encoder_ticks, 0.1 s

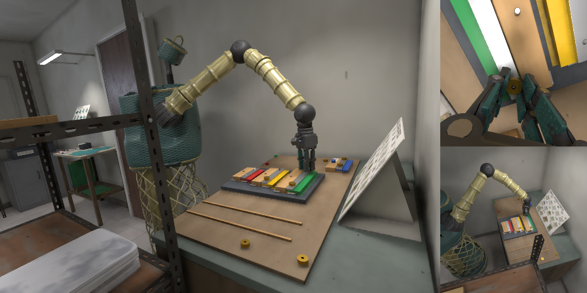R joints 125 -8 -31 96 45 -44 108, 762 -414 81, 0 1 -100, -41 91 1, 22. Torso joints 674. Camera 562 -1425 404, -17 97 -19, 98 15 -12
3470,1960,1701,3145,2555,1549,3272,22,674

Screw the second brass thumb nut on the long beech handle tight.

3459,1942,1680,3145,2585,1538,3367,0,674
